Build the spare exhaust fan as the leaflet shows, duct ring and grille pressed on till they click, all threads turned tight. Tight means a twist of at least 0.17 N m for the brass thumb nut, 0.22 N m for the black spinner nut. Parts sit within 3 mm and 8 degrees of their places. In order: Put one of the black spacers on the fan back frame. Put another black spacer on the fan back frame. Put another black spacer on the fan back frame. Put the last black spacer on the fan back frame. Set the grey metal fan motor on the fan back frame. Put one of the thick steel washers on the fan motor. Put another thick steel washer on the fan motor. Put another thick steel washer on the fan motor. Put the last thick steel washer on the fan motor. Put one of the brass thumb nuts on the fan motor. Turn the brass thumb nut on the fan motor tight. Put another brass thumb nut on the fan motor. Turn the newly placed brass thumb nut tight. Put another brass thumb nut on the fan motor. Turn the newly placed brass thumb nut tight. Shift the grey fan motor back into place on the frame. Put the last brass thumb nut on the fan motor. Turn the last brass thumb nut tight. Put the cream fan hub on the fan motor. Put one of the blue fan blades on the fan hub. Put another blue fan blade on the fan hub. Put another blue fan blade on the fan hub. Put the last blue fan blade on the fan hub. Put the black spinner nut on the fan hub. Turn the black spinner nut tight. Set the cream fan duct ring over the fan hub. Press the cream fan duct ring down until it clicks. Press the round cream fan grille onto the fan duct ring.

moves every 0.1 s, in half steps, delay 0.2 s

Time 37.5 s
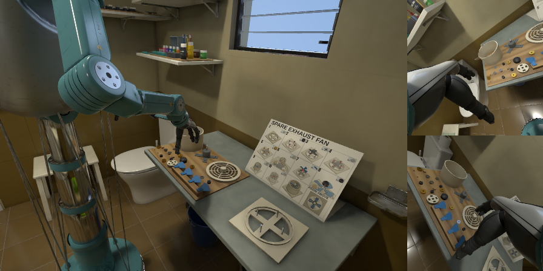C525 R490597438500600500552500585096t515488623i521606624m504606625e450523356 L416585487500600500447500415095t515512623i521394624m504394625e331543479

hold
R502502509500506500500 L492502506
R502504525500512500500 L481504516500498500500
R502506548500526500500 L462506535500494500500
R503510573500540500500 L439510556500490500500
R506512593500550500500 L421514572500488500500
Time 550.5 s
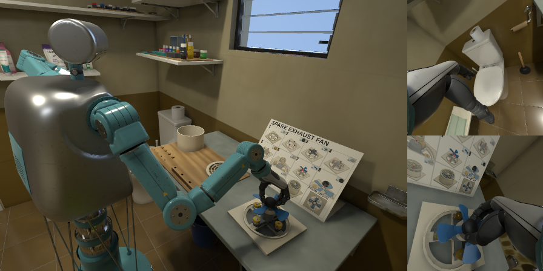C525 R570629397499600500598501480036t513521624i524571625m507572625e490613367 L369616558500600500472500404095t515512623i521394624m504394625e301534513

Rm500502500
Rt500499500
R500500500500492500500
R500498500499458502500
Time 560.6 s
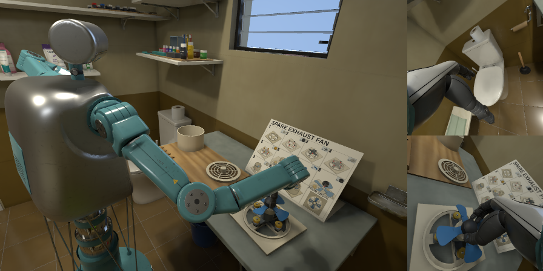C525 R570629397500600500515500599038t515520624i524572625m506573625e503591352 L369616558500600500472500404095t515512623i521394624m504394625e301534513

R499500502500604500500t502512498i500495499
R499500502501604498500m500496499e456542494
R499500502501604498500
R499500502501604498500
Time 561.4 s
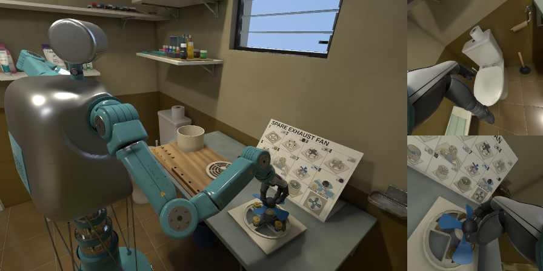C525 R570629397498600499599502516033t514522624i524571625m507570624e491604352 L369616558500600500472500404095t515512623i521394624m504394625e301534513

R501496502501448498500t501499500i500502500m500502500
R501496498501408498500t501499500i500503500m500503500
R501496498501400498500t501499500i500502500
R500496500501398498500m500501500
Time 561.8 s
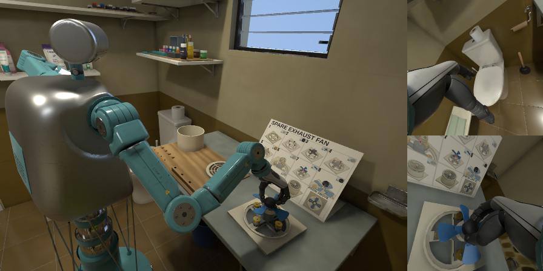C525 R570629397498600500600502498038t513520624i524572625m507572625e492606355 L369617558500600500472500404095t515512623i521394624m504394625e301534513

R500498500502398499500t501499500i500501500m500501500e518464478
R502498501502398499500
R502500501502398501500t501504500i500498500m500498501
R500502500500398500500t501503499i500499500m500500501
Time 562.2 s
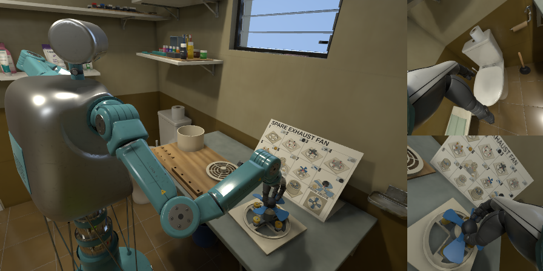C525 R570628397499600499575501566040t514519624i524574625m507574625e493598346 L369616558500600500472500404095t515512623i521394624m504394625e301534513

R500502500502412499500t501507499i500497500m500498500
R500502500502480499500t500511498i499496499m500496498
R499502502500554500500t500512498i499495499e467528477
R498502501498594499500t501512498m500496499
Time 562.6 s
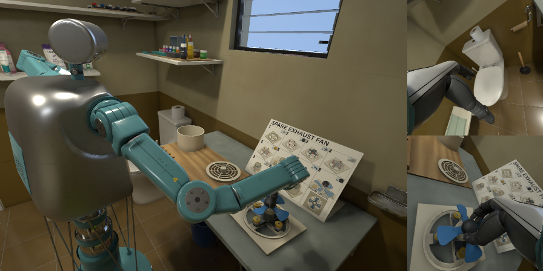C525 R570628397500600500515500599038t516521624i524573625m507574625e503589351 L369616558500600500472500404095t515512623i521394624m504394625e301534513

R499502502500604500500i500496500
R499502502500604500500t503511498e459538491
R499502502501604498500
R501502502501604498500i499496499
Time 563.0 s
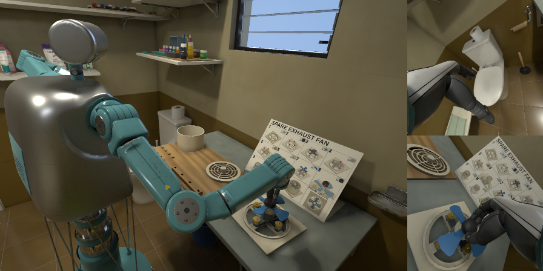C525 R570629397499600499562501578034t514523624i524571625m507571624e495595345 L369616558500600500472500404095t515512623i521394624m504394625e301534513

R501500502501604498500t503508499i499497500m500498500
R501500502501604498500t501503500i500499500m500499500
R501500502501598496500t500499500i500501500m500501500
R501500502501564496500t500499500i500502500m500502500
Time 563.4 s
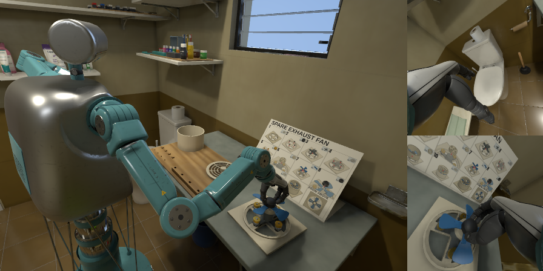C525 R570629397498600499599502516033t514522624i524571625m507571624e492602349 L369616558500600500472500404095t515512623i521394624m504394625e301534513

Rt501499500i500503500m500503500
Rt501499500i500503500
hold
hold
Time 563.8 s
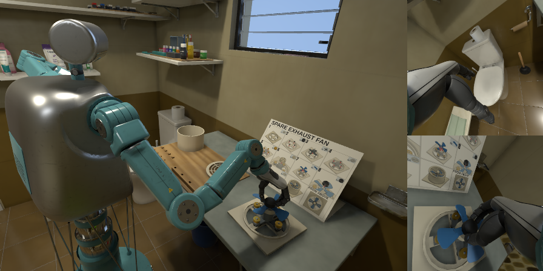C525 R570629397499600500596501471038t513519624i524573625m507572624e495605358 L369617558500600500472500404095t515512623i521394624m504394625e301534513

R502498501500460500500
R500496500500418500500
R499496498500400500500
R500496500500398500500e492470452
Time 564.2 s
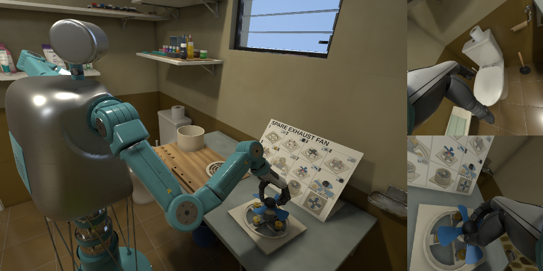C525 R570629397499600500599501489041t514518624i524575625m507574625e494605356 L369617558500600500472500404095t515512623i521394624m504394625e301534513

R502498501500398500500t501500500m500501500
R502498501502398501500
R500500500502398501500m500501501
R500498500502398499500t501503500i500497500m500498501e541464515
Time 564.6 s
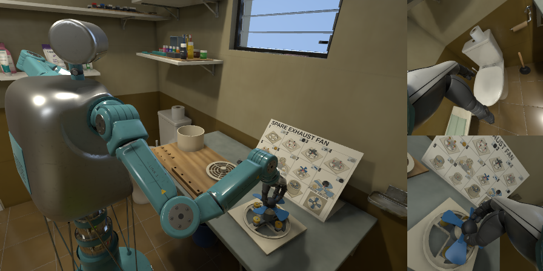C525 R570628397499600499581502558041t514518624i524575625m507574625e493598346 L369617558500600500472500404095t515512623i521394624m504394625e301534513

R500502500502398499500i500499500m500500501
R502504501502412499500t501507499i500497499m500498499
R502502499500480500500t500501500i500499500m500499500
R500502500498554499500t499505499i500498500m500497499
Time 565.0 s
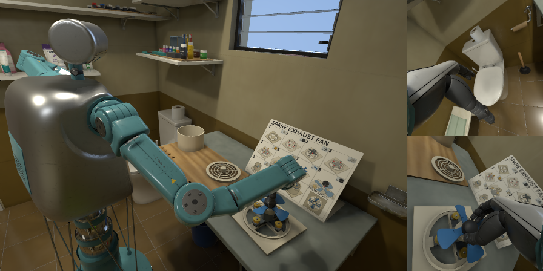C525 R570629397500600500522500598039t516520624i524573625m507574626e501590348 L369616558500600500472500404095t515512623i521394624m504394625e301534513

R498502499498594499500t500509499i500497500m500496499
R498498499500602500500t501512498i499495499m500495499e450536472
R502498501501602498500
R502498501501602498500t501511498i499494499m499494499
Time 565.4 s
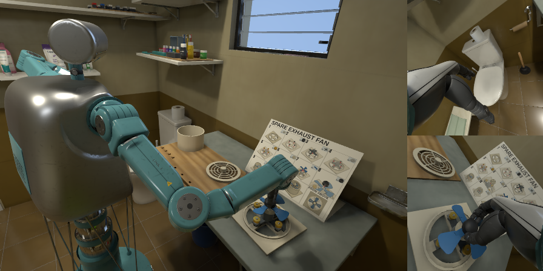C525 R570629397499600499555501583034t515522624i524572625m507571625e498591345 L369616558500600500472500404095t515512623i521394624m504394625e301534513

R502498501501602498500
R502498501501602498500t501508499i500496500m500496499
R502500501501604498500t500503500i500499500m500499500
R502498501500590500500t500499500i500501500m501501500
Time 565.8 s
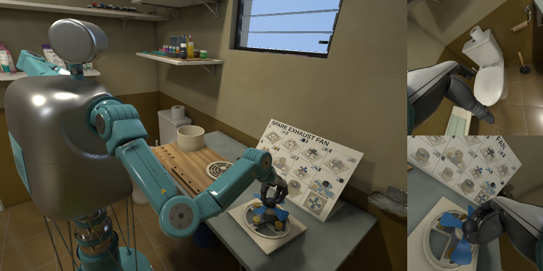C525 R570629397499600499597501525033t514522624i524571625m506570625e492598345 L369616558500600500472500404095t515512623i521394624m504394625e301534513

R502496501500520500500i500502500m500502500
R500496500500446500500t501499500i500503500m500503500
R499498498500406500500t501499500m500503500
R501498498500398500500e490470452
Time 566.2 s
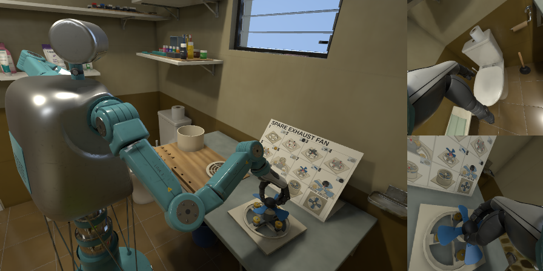C525 R570628397500600500599500489037t514519625i524572625m507572625e495602353 L369617558500600500472500404095t515512623i521394624m504394625e301534513

R500500500500396500500
R500500500500396500500i500501500m500501500
R500498500500398500500m500501500e531462500
R502500501502398501500t500504500i500497500m500497500
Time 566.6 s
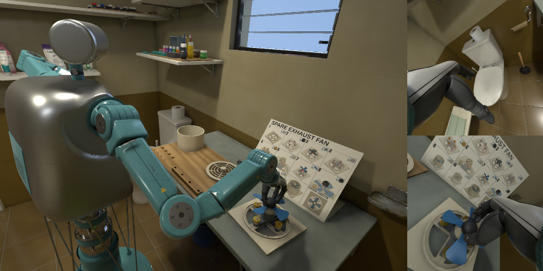C525 R570628397500600499581501558040t515519625i524574625m507574625e493596343 L369617558500600500472500404095t515512623i521394624m504394625e301534513

R501502502502398501500i500498500m500498500
R500502500502412501500t501508499i499497500m500497500
R500502500500480500500t501512498i499496499m500496499
R502502501500554500500
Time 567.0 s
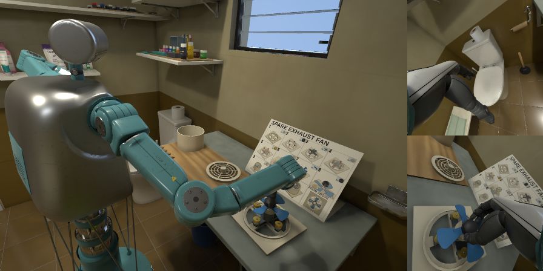C525 R570629397500600499522501598037t515520625i524572625m507573625e501588346 L369616558500600500472500404095t515512623i521394624m504394625e301534513

R500502500500594500500t500513497i500494499m500495499e447530457
R500500500501602498500
R502500501501602498500
R502500501500602500500t502511498i499495499e476534504
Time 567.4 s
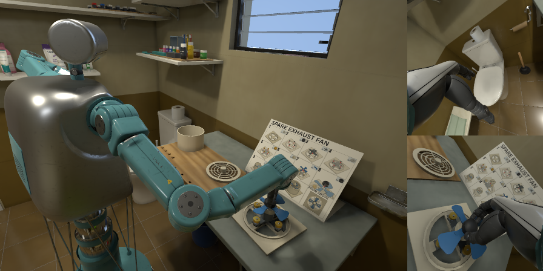C525 R570629397499600499555501583034t515523624i524571625m507571625e498589343 L369616558500600500472500404095t515512623i521394624m504394625e301534513

R502500501500602500500t502511498i499496499m499497499
R502500501500602500500t501508499i499497500
R502500501501602498500t500503500i500499500m500499500
R502500501501590498500t500500499i500501500m501501500
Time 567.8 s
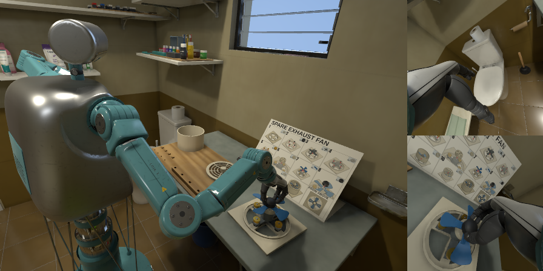C525 R570629397499600500597501525034t515522624i524571625m506571625e493596343 L369616558500600500472500404095t515512623i521394624m504394625e301534513

R500498500498522499500t500499500i500502500m501502500
R500496500498446501500t501499500i500503500m500502500
R499496498499406502500t501499500i500503500m500503500
R501498498500398500500t500499500
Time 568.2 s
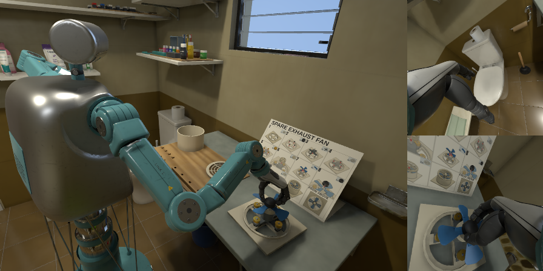C525 R570629397500600500599500489037t514520624i524572625m507572625e496600351 L369617558500600500472500404095t515512623i521394624m504394625e301534513

R502500501500398500500t500499500
R502500501500398500500m500501500
R500500500502396501500e528468503
R500500500502396501500t500503500i500497500m499497500
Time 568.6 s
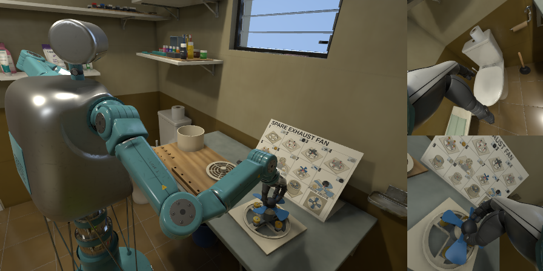C525 R570628397499600499581501558041t515519624i524575625m507575625e494593341 L369616558500600500472500404095t515512623i521394624m504394625e301534513

R500502500502400501500i500499500m499499500
R500502500500410500500t500502500i500499500m500499500
R500502500500474500500t500502500i500499500m500499500
R502502501500548500500t500506499i499497500m500497499
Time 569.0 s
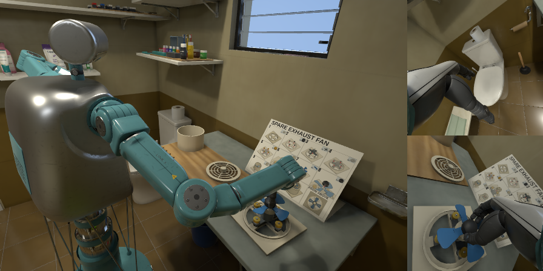C525 R570629397500600499522501598038t515520624i524573625m506573625e501586345 L369616558500600500472500404095t515512623i521394624m504394625e301534513

R498502499500588500500t501511498i499495499m500495499e450522454
R498498499501600498500t501512498
R500498500501602498500t503512498i500495499m500495499
R501498502501602498500i500494499e476528496
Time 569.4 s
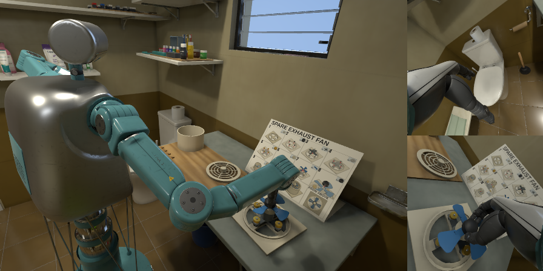C525 R570629397499600499552501585034t514523624i523571625m506571625e499586342 L369616558500600500472500404095t515512623i521394624m504394625e301534513

R501498502501602498500
R501498502501604498500t502509498i499496499m500496499
R501498502501604498500t501504500i500499500m500499500
R501496502501600498500t501500500i500501500m500501500
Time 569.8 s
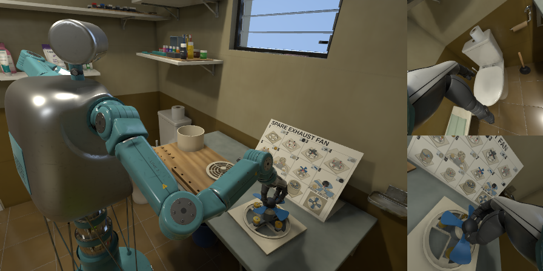C525 R570629397499600499596501528032t514523624i524571625m506570625e494592340 L369616558500600500472500404095t515512623i521394624m504394625e301534513

R502496501501570498500t501499500i500502500m500502500
R502498501498532499500t501499500i500503500m500502500
Rt501499500i500503500m500503500
Rt502499500
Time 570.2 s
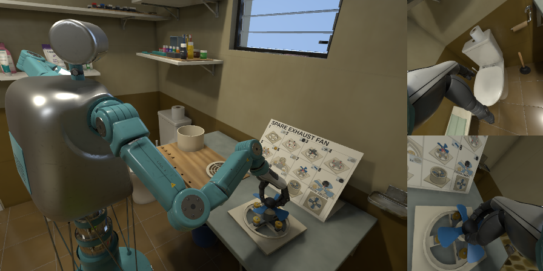C525 R570629397500600501596500471037t512520624i524572625m506572625e498597350 L369616558500600500472500404095t515512623i521394624m504394625e301534513

R500500500500500500500
hold
R500500500
R500498500500486500500
R502496501500452500500
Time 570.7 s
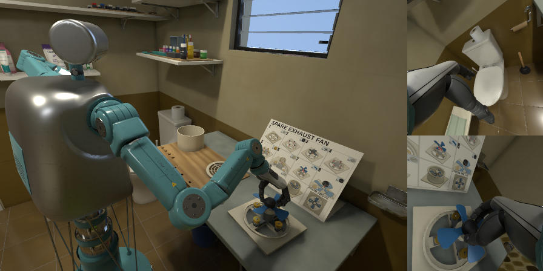C525 R570629397500600500595500470041t514518624i524574625m506574625e498597351 L369616558500600500472500404095t515512623i521394624m504394625e301534513

R502496501500422500500
R500496500500408500500
R500500500500406500500t501504500i500497500m500496500
R500502500502408501500i500499500m500499500
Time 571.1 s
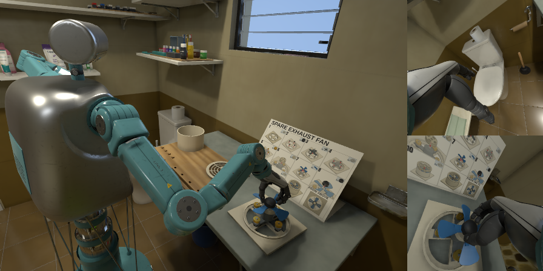C525 R570628397499600500600501508041t514519624i524574625m506574625e496594345 L369616558500600500472500404095t515512623i521394624m504394625e301534513

R502504499502436499500t501502500
R502502499501504498500m500500501
R500502500500562500500t500507499i499498500m500497500
R499500502500588500500t501511498i499496500m500495499
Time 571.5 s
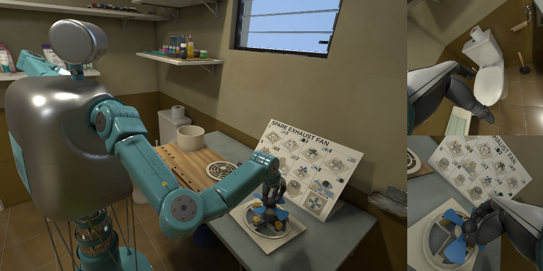C525 R570629397500600500583500556038t516520625i524573625m506573625e494589339 L369616558500600500472500404095t515512623i521394624m504394625e301534513

R502500501500594500500t501511498
R502500499500596500500t501505499i500499500m500499499
R502498501501582498500t501499500i500502500m500503500
R502498501501546498500t501496500i500504500m500504500
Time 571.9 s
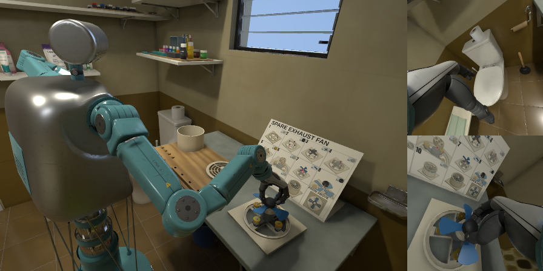C525 R570629397499600500600501499034t514522624i524572625m507571625e496593343 L369616558500600500472500404095t515512623i521394624m504394625e301534513

Rt502496500m500504500
Rm500502500
hold
R500500500498498499500
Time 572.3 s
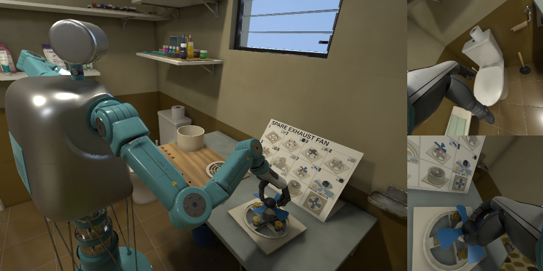C525 R570629397500600501595500470043t515518624i524575625m507576625e499596350 L369616558500600500472500404095t515512623i521394624m504394625e301534513

R500498500500468500500
R500496500499428502500
R501496498499404502500
R500498500500398500500
R500498500502398499500
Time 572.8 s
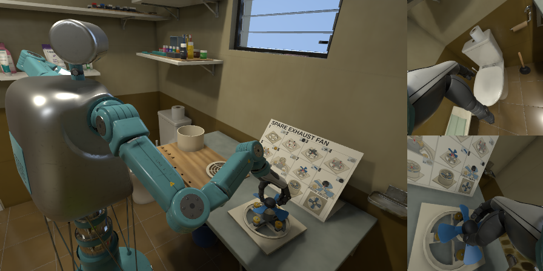C525 R570629397499600500600501494043t515518624i524576625m507576625e497593345 L369617558500600500472500404095t515512623i521394624m504394625e301534513

R500498500502398499500
R502498499502398501500e521474506
R502500501500400500500t500502500i500499500m500499500
R501502502502404501500t500505500i500495500m500495500
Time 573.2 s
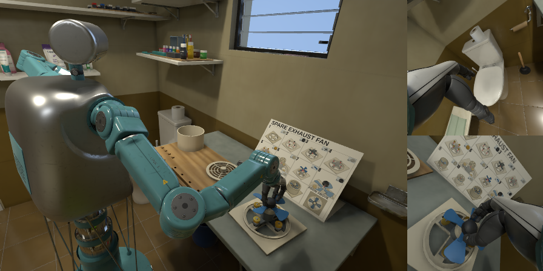C525 R569628397499600499578501563043t515518624i524576625m507576625e495586338 L369616558500600500472500404095t515512623i521394624m504394625e301534513

R500504500502410501500
R500502500501428498500t500505500i500495500m500495500
R500502500501462498500t499499500i500498500m500495500
Ri500500499m500495500
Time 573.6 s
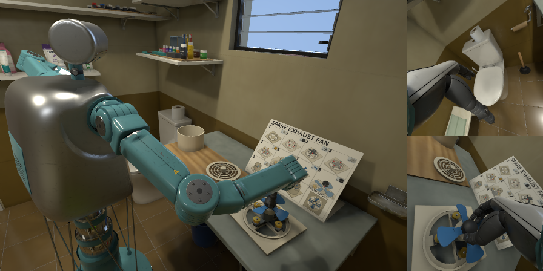C525 R570629397499600500519501598037t516520624i524572625m507572625e504582345 L369616558500600500472500404095t515512623i521394624m504394625e301534513

Rt499504499i500498499m500499499
Rt501516497i499493499m500496498
R500502500t502524494i499489498m499491496
Ri499489498m499490497
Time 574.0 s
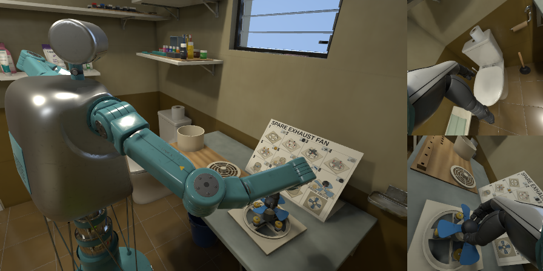C525 R570629397500600500503500600035t515520624i524571625m507570625e506582349 L369617558500600500472500404095t515512623i521394624m504394625e301534513

Rt502523494i499488497m499489496
Rm500489497
R500502500500510500500t502524493
R500504500500534500500
R500506500500552500500t502526492i498488497m499489496
R500506500500560500500t503526493
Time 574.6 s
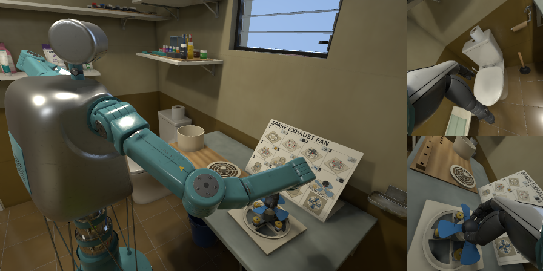C525 R570629397500600500505500600032t516522624i525569625m506569625e506582348 L369616558500600500472500404095t515512623i521394624m504394625e301534513

R502506501500550500500
R502504501500528500500
Rt506526492
hold
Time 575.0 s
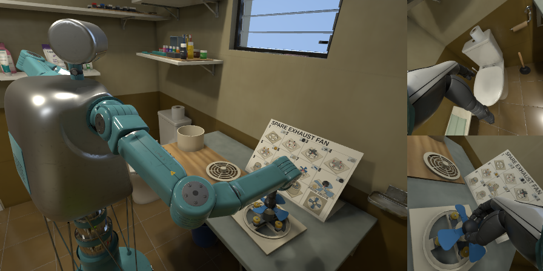C525 R570629397500600500541500591031t513522624i525568625m506569625e500582340 L369616558500600500472500404095t515512623i521394624m504394625e301534513

hold
R502506499499534502500
R502506499499568502500e476512481
R501506498500582500500
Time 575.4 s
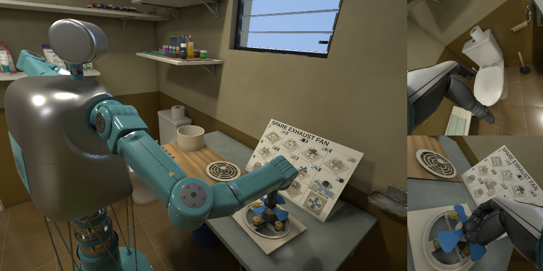C525 R570629397500600500544500590031t514522624i525568625m506569625e499582340 L369616558500600500472500404095t515512623i521394624m504394625e301534513

R502506499500578500500t507526492m500488496
R502506499500552500500
Rt510526493
hold
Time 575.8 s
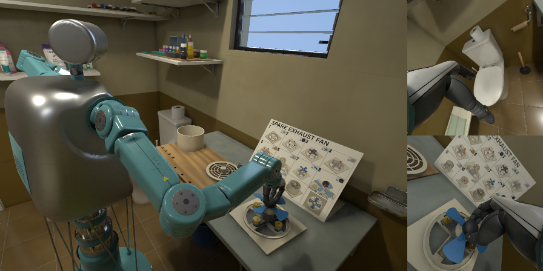C525 R570629398500600500582500557031t512522624i525568625m506569625e495585337 L369617558500600500472500404095t515512623i521394624m504394625e301534513

Rt512527492i497490497
hold
R501506496498516501500t513527492
R501506496498538501500
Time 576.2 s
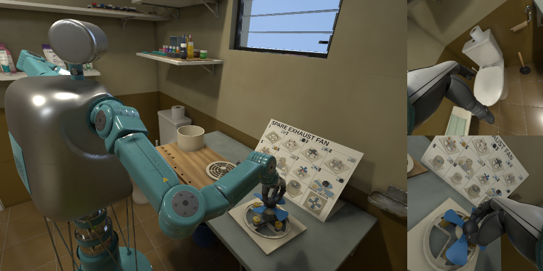C525 R570629398500600500587500550031t511522624i525568625m507569625e495585337 L369616558500600500472500404095t515512623i521394624m504394625e301534513

R503504497500542500500
R501504498500526500500t513527492i497489497
hold
hold
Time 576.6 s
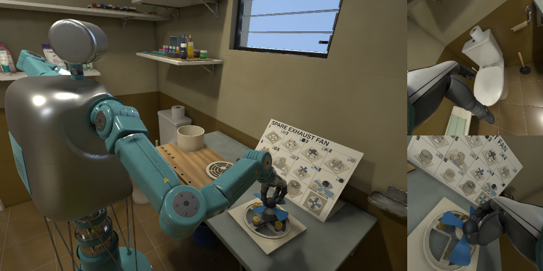C525 R570629397500600500594500534032t512522624i524568625m507569625e495587338 L369617558500600500472500404095t515512623i521394624m504394625e301534513

R501504496t514528492
R501504496499508502500
R501504496499528502500
R501504498499544502500
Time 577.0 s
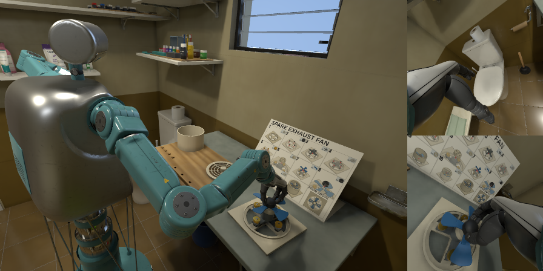C525 R570629397500600500595500531032t513522624i524568625m507569625e495587338 L369617558500600500472500404095t515512623i521394624m504394625e301534513

R501504498500536500500t514527491i498488497
hold
hold
hold
